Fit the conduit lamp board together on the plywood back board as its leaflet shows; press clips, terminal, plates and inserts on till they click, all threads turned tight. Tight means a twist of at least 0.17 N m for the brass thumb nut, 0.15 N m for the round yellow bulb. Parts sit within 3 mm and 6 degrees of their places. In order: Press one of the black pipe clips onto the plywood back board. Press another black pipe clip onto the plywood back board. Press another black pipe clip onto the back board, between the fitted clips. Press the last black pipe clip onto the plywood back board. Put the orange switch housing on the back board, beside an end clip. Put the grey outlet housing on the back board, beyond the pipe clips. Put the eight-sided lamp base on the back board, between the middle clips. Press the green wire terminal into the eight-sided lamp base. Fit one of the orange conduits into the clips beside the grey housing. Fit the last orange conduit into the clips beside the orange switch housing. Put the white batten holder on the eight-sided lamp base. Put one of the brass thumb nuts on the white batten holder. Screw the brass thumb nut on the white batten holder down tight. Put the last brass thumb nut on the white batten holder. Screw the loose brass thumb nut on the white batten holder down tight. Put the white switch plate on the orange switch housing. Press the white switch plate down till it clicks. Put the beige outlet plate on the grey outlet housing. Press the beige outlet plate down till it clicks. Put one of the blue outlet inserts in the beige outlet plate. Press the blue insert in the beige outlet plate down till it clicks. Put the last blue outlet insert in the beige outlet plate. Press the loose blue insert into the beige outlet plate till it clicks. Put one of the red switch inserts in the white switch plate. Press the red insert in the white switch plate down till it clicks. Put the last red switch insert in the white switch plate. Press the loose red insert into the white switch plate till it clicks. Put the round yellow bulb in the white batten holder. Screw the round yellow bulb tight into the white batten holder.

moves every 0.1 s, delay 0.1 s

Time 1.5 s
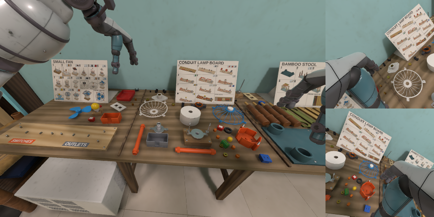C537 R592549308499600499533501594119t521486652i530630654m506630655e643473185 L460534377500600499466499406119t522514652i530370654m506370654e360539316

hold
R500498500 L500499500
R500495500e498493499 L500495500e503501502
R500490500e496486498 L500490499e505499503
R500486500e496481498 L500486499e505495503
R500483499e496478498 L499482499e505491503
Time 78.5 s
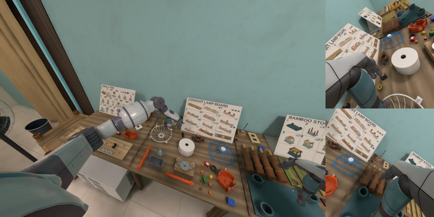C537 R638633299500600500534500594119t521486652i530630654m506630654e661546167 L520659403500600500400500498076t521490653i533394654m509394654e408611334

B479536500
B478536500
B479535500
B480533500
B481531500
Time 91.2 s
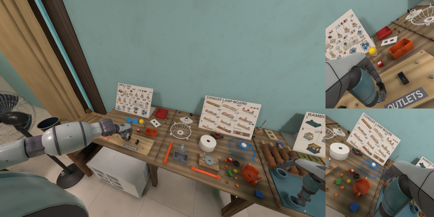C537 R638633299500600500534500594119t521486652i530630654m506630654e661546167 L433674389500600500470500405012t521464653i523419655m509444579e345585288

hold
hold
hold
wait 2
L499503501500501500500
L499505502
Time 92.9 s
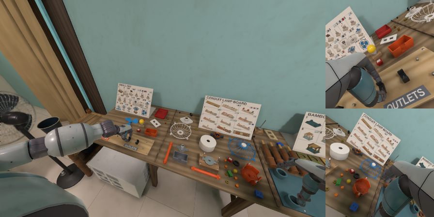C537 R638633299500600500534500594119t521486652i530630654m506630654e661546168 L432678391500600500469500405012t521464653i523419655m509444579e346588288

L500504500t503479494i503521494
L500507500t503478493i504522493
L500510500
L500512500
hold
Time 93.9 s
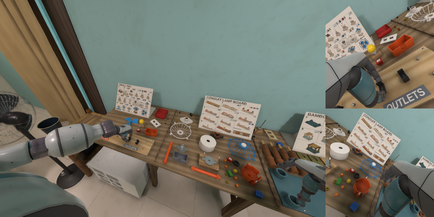C537 R638633299500600500534500594119t521486652i530630654m506630654e661546168 L432678391500600500469500405011t521464653i524420654m509444579e346588288

L501496500
hold
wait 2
Lt502482495i502516495
Lt500494499i500506499
Lt500501500i500499500
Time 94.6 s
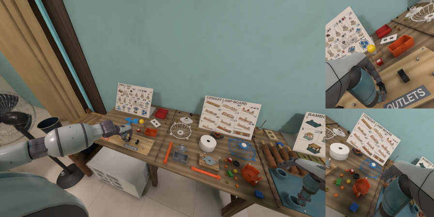C537 R638633299500600500534500594119t521486652i530630654m506630654e661546167 L432678391500600500469500405012t521465653i524420655m509444579e346588288

hold
Li500499500
Lt500500499i500499500
Lt501502500i500497500
Lt500506500i499492500m500501504
Lt501506500i499493500m500500507
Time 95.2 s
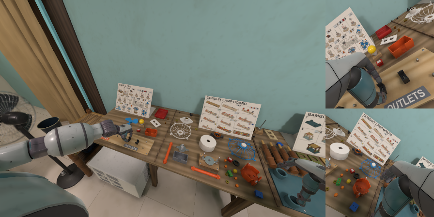C537 R638633299500600500534500594119t521486652i530630654m506630654e661546168 L432677391500600500469500405017t521468653i524417655m509444579e346588288

Lt500504500i499496500m500500507
Lm500500507
Lm500501506
L500499500m500500503
L500490500m500500503
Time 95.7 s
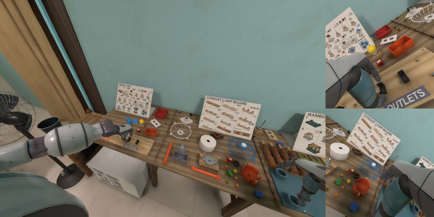C537 R638633299500600500534500594119t521486652i530630654m506630654e661546168 L432677391500600500469500405025t521473653i523411655m509446590e346588288

L500479500
L500469500
L500464499m500500501
L500467500
L500477500
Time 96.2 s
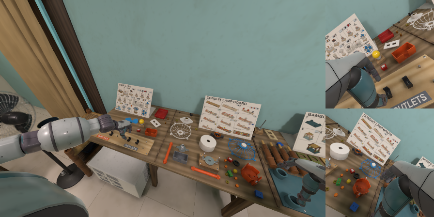C537 R638633299500600500534500594119t521486652i530630654m506630654e661546168 L432665391500600500469500405025t521473653i523411655m509445592e343579289

L500489500
L500496500
L500500500
hold
hold
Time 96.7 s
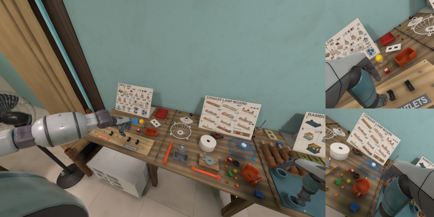C537 R638633299500600500534500594119t521486652i530630654m506630654e661546168 L432658391500600500469500405025t521473653i523411655m509445593e342574290

B502497500
B507493500
B512487500
B516482500
B520477500
B524473500
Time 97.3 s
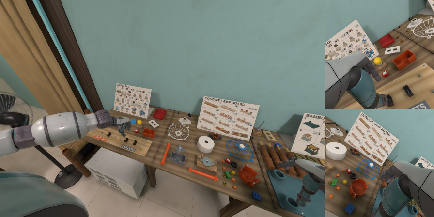C537 R638633299500600500534500594119t521486652i530630654m506630654e664546168 L433658391500600500469500405025t521473653i523411655m509445593e344574291

B526470500
B528468500
B530466500
B532464500
B532464500
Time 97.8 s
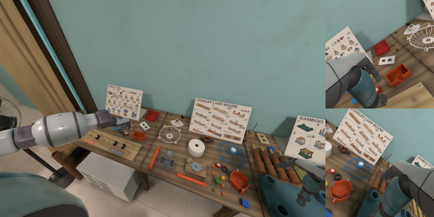C537 R638633299500600500534500594119t521486652i530630654m506630654e664546169 L432658391500600500469500405025t521473653i523411655m509445593e345574291

B532464501
B530466501
B528468500
B526471500
B523474500
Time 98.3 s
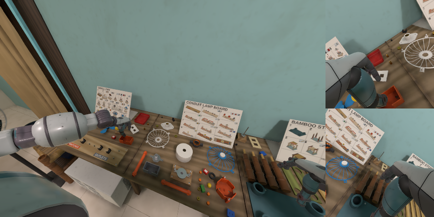C537 R638633299500600500534500594119t521486652i530630654m506630654e663546168 L432658391500600500469500405025t521473653i523411655m509445593e343574291

B519478500
B515483500
B511488500
B506493500
hold
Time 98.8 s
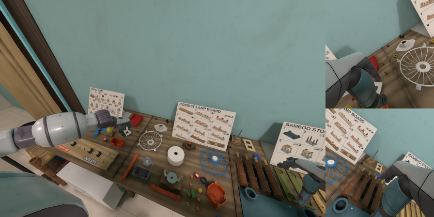C537 R638634299499600500534500594119t521486652i530630654m506630654e661546167 L432658391500600500469500405025t521473653i523411655m509445593e341574290

hold
hold
hold
hold
hold
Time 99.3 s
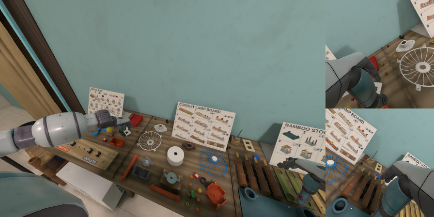C537 R638633299500600500534500594119t521486652i530630654m506630654e662546168 L432658391500600500469500405025t521473653i523411655m509445593e342574290

Lt500503501i500495501m500500503
Lt500513502i502484502m499499519
Lt500527501i506471501m497477546
Lt500534499i509468499m500437556
Lt500527497i507480498m501434540
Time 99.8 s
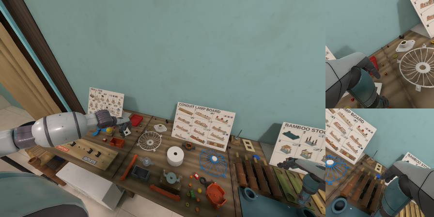C537 R638633299500600500534500594119t521486652i530630654m506630654e661546168 L432658391500600500469500405060t521493655i526388657m507435629e342574290

Lt500515497i506488497m503449513
Li503495499m502477500
hold
hold
hold
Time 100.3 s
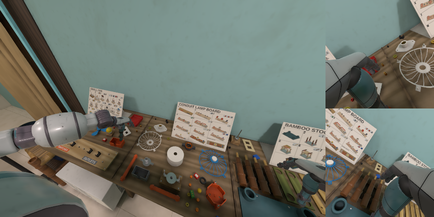C537 R638633299500600500534500594119t521486652i530630654m506630654e661546168 L432658391500600500469500405119t521514652i534370654m509370655e342574290

L507498505501504500500t500493502i500505501m500502500
L516497511502509500500t500489502i500508501m500506500
L524498518502513500500t500487501i500510500m500509500
L530500522502516500500t500488500i500510500m500510500
L533500525503518500500t500491500i500510500m500511500
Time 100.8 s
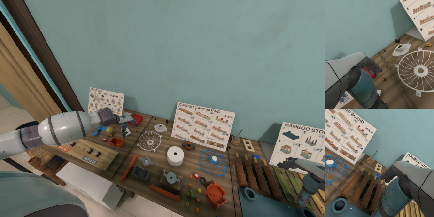C537 R638633299500600500534500594119t521486652i530630654m506630654e661546168 L439658395500600502458502409105t521503654i534379655m509376654e345581293

L533500525504518500500t500491500i500510500m500511500
L533500525504517500500t500495500i500505500m500511500
L533500524504517500500t500496500i500505500m500505500
L534500524504518500500t500501500i500501500m499500500
L534500525504518501500t500492500i500505500m500503500
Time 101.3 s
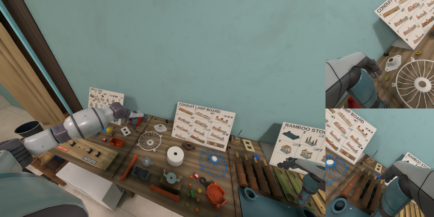C537 R638633299500600500534500594119t521486652i530630654m506630654e661546168 L459658410502600508427507432079t521491654i534392655m509392654e363598308

L533501525504517501500t500501500i500501500m500502500
L533500524504517501500t500498500i500502500
L534500524504518502500t500502500i500499500m500501500
L534500524504518502500
L533500524504517502500
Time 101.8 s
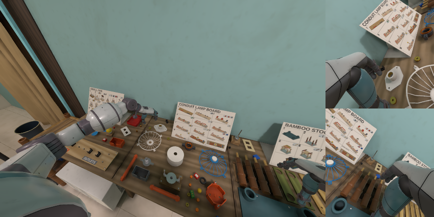C537 R638633299500600500534500594119t521486652i530630654m506630654e661546168 L478658424503599514408508461075t521490654i533394655m509393654e383605323

L533500525504517502500
L534500525504517503500
L534501524504517503500
L533502524504517503500
L532506523504517504500
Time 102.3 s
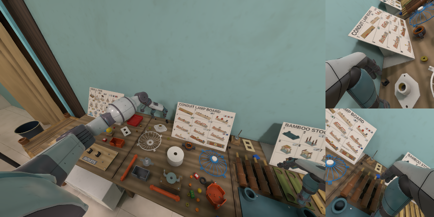C537 R638633299500600500534500594119t521486652i530630654m506630654e661546168 L496658438505598520400506494076t521490654i534394655m509394654e408606338

L526516519505517504500
L519527512505516504500
L509529506503511503500
L503521503502506502500
L499511500
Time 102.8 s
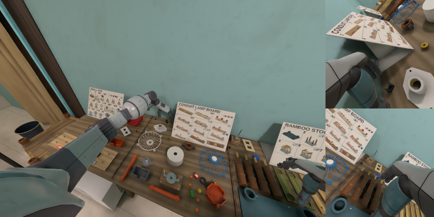C537 R638633299500600500534500594119t521486652i530630654m506630654e661546167 L507669445506597525402500521076t521490654i534394655m509394654e427605344

hold
L499500500500500500500
L500500500
hold
hold
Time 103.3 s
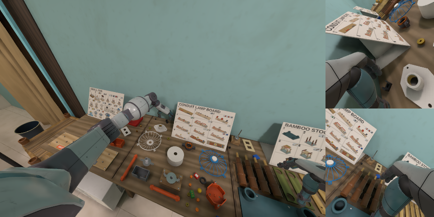C537 R638633299500600500534500594119t521486652i530630654m506630654e661546168 L507671445506597525403500523076t521490654i534394655m509394654e428605344

hold
hold
L499499500
hold
hold
hold
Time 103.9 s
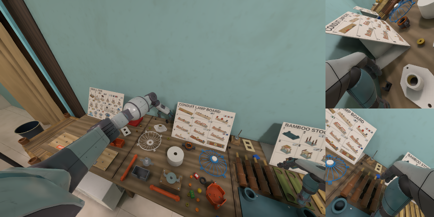C537 R638633299500600500534500594119t521486652i530630654m506630654e661546168 L506671445506597525403500523076t521490654i534394655m509394654e428605344

L499509502500502500500
L498517503500503500500
L500519502500502500500
L500516502
L500515501
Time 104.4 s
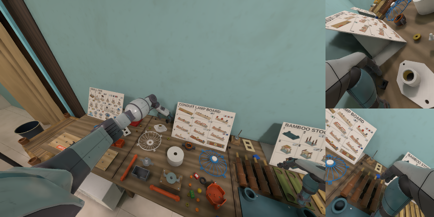C537 R638633299500600500534500594119t521486652i530630654m506630654e661546167 L506678446507597525403500526076t521490654i534394655m509394654e432606344

L500514499
L500508499
hold
hold
L499501500
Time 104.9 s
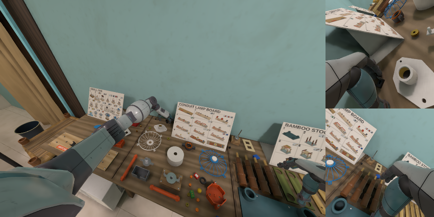C537 R638633299500600500534500594119t521486652i530630654m506630654e661546168 L506681446507597525403500526076t521490654i534394655m509394654e434607344

L499501500
L497499500
L495498501
L491499501
L489499501
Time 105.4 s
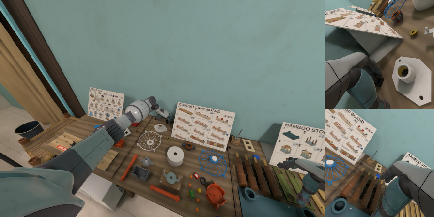C537 R638633299500600500534500594119t521486652i530630654m506630654e661546168 L504681446507597525403500526076t521490654i534394655m509394654e433607344

L488500501e491497501
L489500501
L488500502
L487500502
L488500501
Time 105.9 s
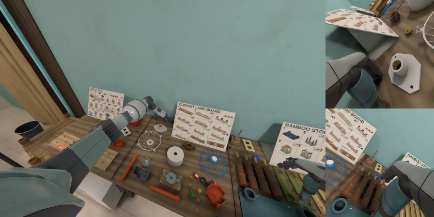C537 R638633299500600500534500594119t521486652i530630654m506630654e661546167 L497681447507597525403500526076t521490654i534394655m509394654e429606343

L488500501
L488500501
L488500501
L488500501
L487500502
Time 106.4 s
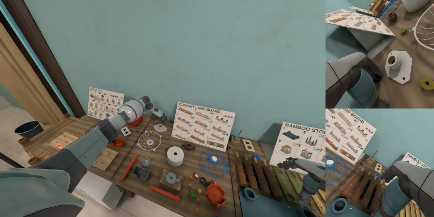C537 R638633299500600500534500594119t521486652i530630654m506630654e661546167 L491681448507597525403500526076t521490654i534394655m509394654e426606343

L488500502
L489500501
L492498500
L496497500
hold
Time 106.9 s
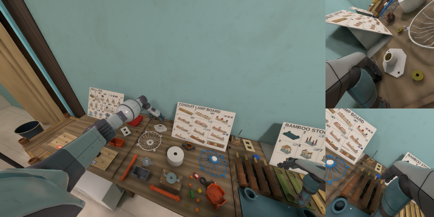C537 R638633299500600500534500594119t521486652i530630654m506630654e661546167 L486680448507597525403500526076t521490654i534394655m509394654e423605343

hold
hold
hold
L500487500t500503500i500498500m500498500
L500476500500499500500t500506500i500494500m500494500
L500476500498494499500t500509500i500491500m500491500
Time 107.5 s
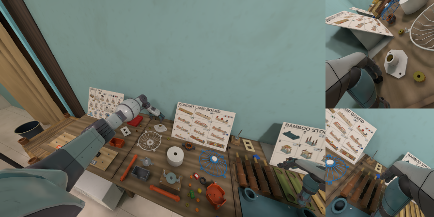C537 R638633299500600500534500594119t521486652i530630654m506630654e661546167 L485676448506597525403500525078t521491654i534393655m509393654e422605342

L500485497495488498500t500511500i500490500m500489500
L498490495493484498500t500511500i500490500m500489500
L497492492493483498500t500511499i500491500m500489500e477502491
L497494489494482498500t500510499m500490500e474502489
L496496487494482499500m500493500
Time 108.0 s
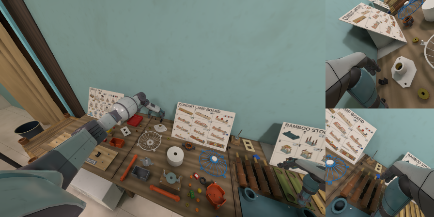C537 R638633299500600500534500594119t521486652i530630654m506630654e661546167 L484669445503599517400503499112t521508653i534376655m509376655e413605340

L496497487494482499500i500496500
L497498487494483499500i500496499
L497498487494483500500
L496498487494482501500
L497498487494482501500i500499500
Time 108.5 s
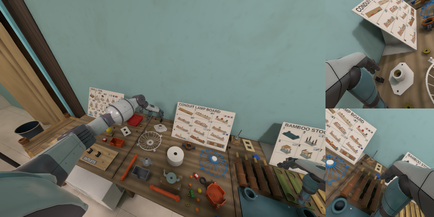C537 R638633299500600500534500594119t521486652i530630654m506630654e661546168 L482668437498600504408500462119t521513652i534372654m509371655e399606333

L497497488495482501500
L500495492495483501500
L502494498495483502500
L505494506495482503500
L507496511495482504500
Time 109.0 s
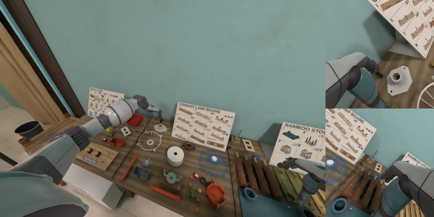C537 R638633299500600500534500594119t521486652i530630654m506630654e661546168 L482665434495600493426492433119t521513652i534371654m509371655e396605332

L508497513495483504500
L507497514495483504500
L506498514496483505500
L506500513497484505500
L504506508497488504500e515497509
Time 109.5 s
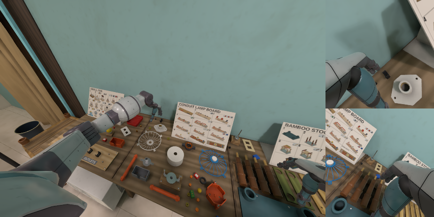C537 R638633299500600500534500594119t521486652i530630654m506630654e661546168 L486664441491598482452480414119t521513652i534371654m509371655e408604338

L502511503498493503500e509499504
L500509500500497502500
hold
hold
hold
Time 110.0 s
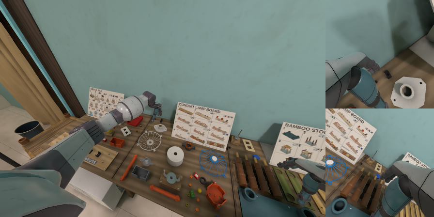C537 R638633299500600500534500594119t521486652i530630654m506630654e661546168 L486667442490597480459477412119t521513652i534371654m509371655e410604339

hold
hold
L500501500
hold
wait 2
L508504499500499500500
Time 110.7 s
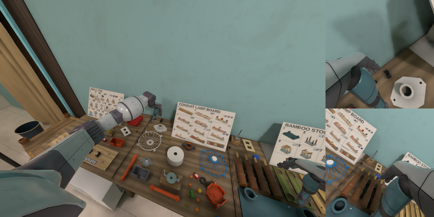C537 R638633299500600500534500594119t521486652i530630654m506630654e661546168 L486668441490597480459477412119t521513652i534371654m509371655e410604339

L515509497
L518512496500499500500
L515511497500498500500
L509511498
L503512500
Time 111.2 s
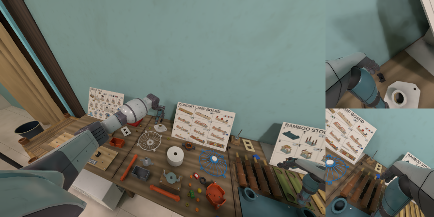C537 R638633299500600500534500594119t521486652i530630654m506630654e661546168 L494673440491597479461477411119t521513652i534371654m509371655e415607339

L500513501
L500511501
L500507500m500499499
L501502500
hold
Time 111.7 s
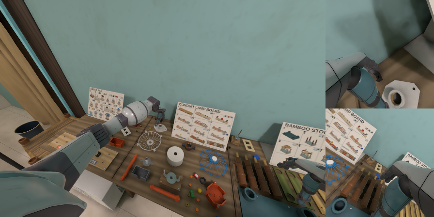C537 R638633299500600500534500594119t521486652i530630654m506630654e661546168 L494678440491597480461478411119t521513652i534371654m509372655e416609339

Lm500498499
hold
L499500499m501497500
L498500497
L497500494
L496500491m500501500
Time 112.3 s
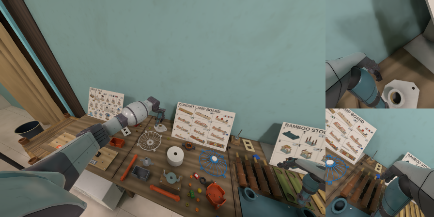C537 R638633299500600500534500594119t521486652i530630654m506630654e661546168 L493678439491597480461478411119t521513652i534371654m509369654e416609338

L495500490
L496499491
L498498495
L499497499
L500498501
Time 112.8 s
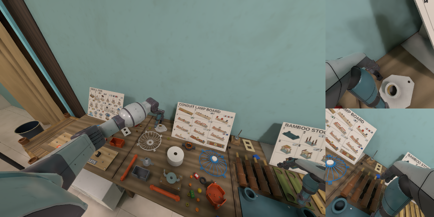C537 R638633299500600500534500594119t521486652i530630654m506630654e661546168 L492677435491597480461478411119t521513652i534371654m510370654e411610336

hold
hold
hold
L500489500
L500477500
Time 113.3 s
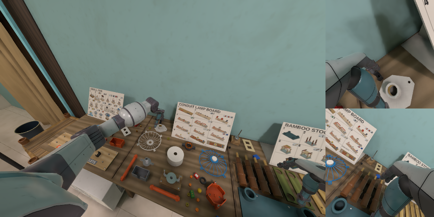C537 R638633299500600500534500594119t521486652i530630654m506630654e661546168 L491676435491597479461477411119t521513652i534371654m510370654e411609336

L500467500e492486506
L500466499
L500469500
L500475501
L500486500
